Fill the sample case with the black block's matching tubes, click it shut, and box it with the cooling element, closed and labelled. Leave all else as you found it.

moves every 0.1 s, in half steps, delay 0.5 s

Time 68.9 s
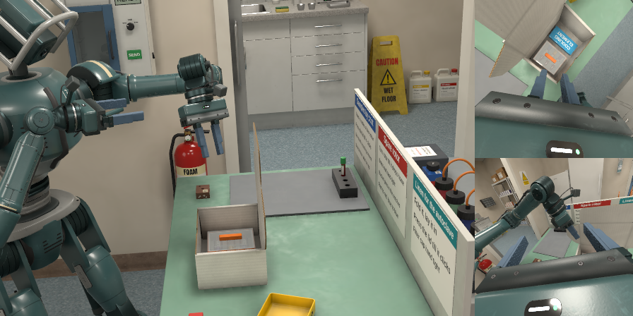C522 R428613616587507548548502412110e350667551 L472646619518591462414496450028e464624710

B512466547
B513464549
B514463550
B514463550
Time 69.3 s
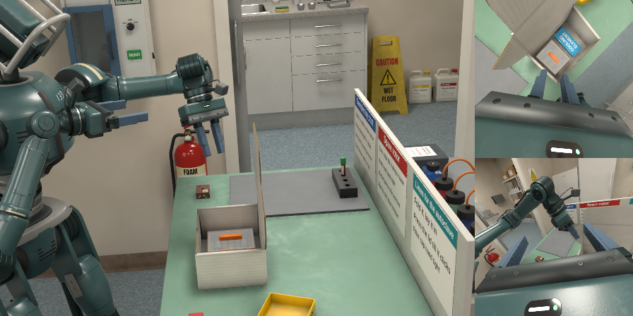C522 R429613614582507557557502418110e358667541 L473646622522591464419496441028e456624711

B514463550
L500500500 B513463551
B513464550
B513465548
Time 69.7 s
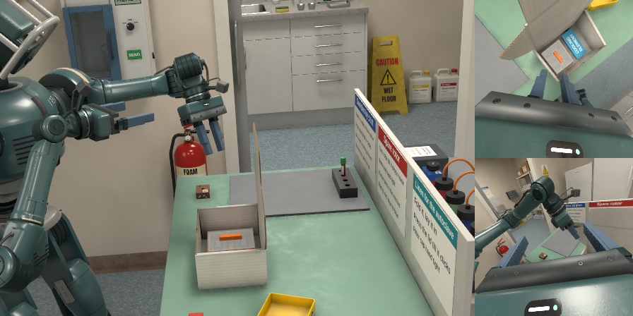C522 R431613611573507568568502427110e371667529 L473646625526591468428496430028e444624711

B513466546
B512468544
B511470541
B509473538
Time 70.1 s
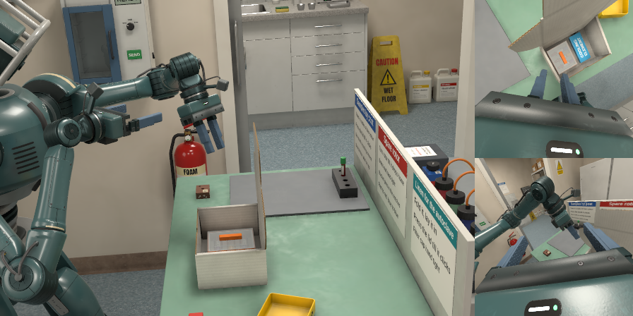C522 R434613609562507578578502438110e388667518 L473646629531591472440496420028e431624709

B508475534
B508478530
B507482525
B505485520
